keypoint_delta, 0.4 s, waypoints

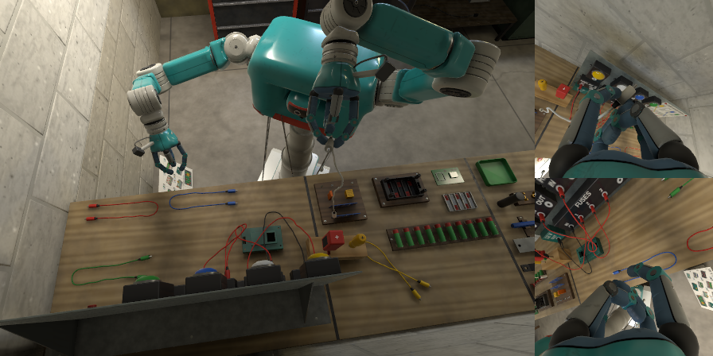R -271 754 375, 23 80 -55, -31 60 74, 0, tips 0 22 80, 15 0 123, 0 -7 98, -15 0 123. L 113 413 266, -11 50 -86, -6 -87 -49, 0, tips 0 -22 80, 14 0 124, 0 8 98, -7 0 121. Base. Camera 1860, 1 91 42, 100 -1 0

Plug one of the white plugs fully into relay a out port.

R500500500t500501505i500500500m500490489r500500500 L416525501512509503511508504t500498505i484500492m500509489r516500489 B500500500
